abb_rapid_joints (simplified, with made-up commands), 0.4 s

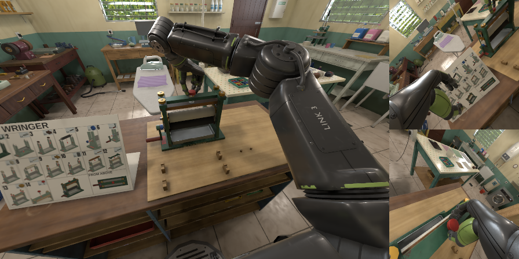R joints 114 11 -101 60 77 -108 103, 599 -142 283, 0 0 -100, 45 -89 0, 26, tips 12 28 124, 25 66 125, 6 71 126, -10 43 56, -22 42 51. L joints 131 82 -84 119 103 -94 26, 352 333 339, 0 -1 -100, -97 26 0, 40, tips 14 -20 124, 24 -74 126, 7 -75 125, -10 -40 66, -22 -40 59. Torso joints 431. Base. Head -16 42. Camera 105 -20 527, 71 -20 -67, -27 -96 0
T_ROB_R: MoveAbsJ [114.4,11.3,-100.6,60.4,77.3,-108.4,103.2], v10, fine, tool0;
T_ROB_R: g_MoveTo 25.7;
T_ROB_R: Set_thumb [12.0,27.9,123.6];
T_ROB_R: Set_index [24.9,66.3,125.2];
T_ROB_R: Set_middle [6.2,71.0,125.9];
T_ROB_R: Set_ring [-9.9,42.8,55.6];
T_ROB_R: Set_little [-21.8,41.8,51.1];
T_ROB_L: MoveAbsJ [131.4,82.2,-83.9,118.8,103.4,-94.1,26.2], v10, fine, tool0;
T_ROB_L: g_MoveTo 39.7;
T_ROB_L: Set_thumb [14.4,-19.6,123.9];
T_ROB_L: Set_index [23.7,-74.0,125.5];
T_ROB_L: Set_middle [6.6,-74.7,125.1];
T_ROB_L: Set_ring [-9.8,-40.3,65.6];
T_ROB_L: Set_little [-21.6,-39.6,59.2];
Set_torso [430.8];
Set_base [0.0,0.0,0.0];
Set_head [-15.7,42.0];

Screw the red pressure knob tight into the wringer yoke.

T_ROB_R: MoveAbsJ [114.2,11.1,-100.6,59.8,77.5,-108.6,103.3], v10, fine, tool0;
T_ROB_R: g_MoveTo 42.3;
T_ROB_R: Set_thumb [13.6,18.9,124.2];
T_ROB_R: Set_index [24.1,75.9,125.2];
T_ROB_R: Set_middle [6.1,77.6,125.9];
T_ROB_R: Set_ring [-9.9,41.3,59.1];
T_ROB_R: Set_little [-20.8,39.3,53.6];
T_ROB_L: MoveAbsJ [131.3,81.9,-84.0,118.6,103.2,-93.9,26.2], v10, fine, tool0;
T_ROB_L: g_MoveTo 39.9;
T_ROB_L: Set_thumb [14.5,-19.4,123.9];
T_ROB_L: Set_index [23.7,-73.7,125.5];
T_ROB_L: Set_ring [-9.8,-40.2,65.4];
T_ROB_L: Set_little [-21.3,-39.5,58.6];
